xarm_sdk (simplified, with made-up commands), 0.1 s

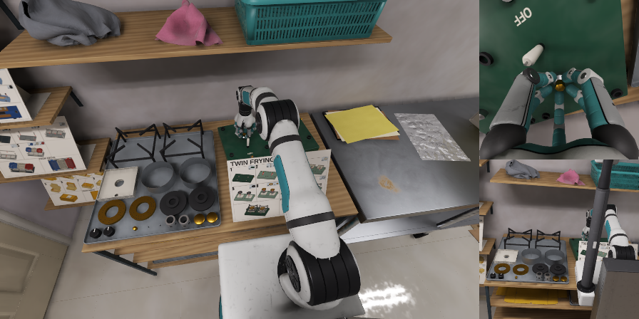R 770 45 92, 0 0 -100, 96 28 0, 25, tips 0 -21 147, 20 -6 147, 12 17 147, -12 17 147, -20 -6 146. Base. Camera 17 177 896, 59 -8 -81, -14 -99 0
arm.set_servo_cartesian([769.8, 44.7, 91.7, 179.8, 0.2, 106.4])
arm.set_gripper_position(135)
arm.move_thumb(0.0, -20.6, 146.9)
arm.move_index(19.7, -6.4, 146.7)
arm.move_middle(12.2, 16.7, 146.8)
arm.move_ring(-11.6, 16.6, 146.7)
arm.move_little(-19.8, -6.1, 146.5)
base.move(0.0, 0.0, 0.0)

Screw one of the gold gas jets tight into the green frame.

arm.set_servo_cartesian([770.1, 45.9, 92.5, 179.9, 0.2, 131.9])
arm.set_gripper_position(134)
arm.move_index(19.5, -6.4, 146.8)
arm.move_middle(12.1, 16.5, 146.8)
arm.move_ring(-11.7, 17.2, 145.9)
arm.move_little(-19.7, -6.0, 146.5)
base.move(0.0, 0.1, 0.0)
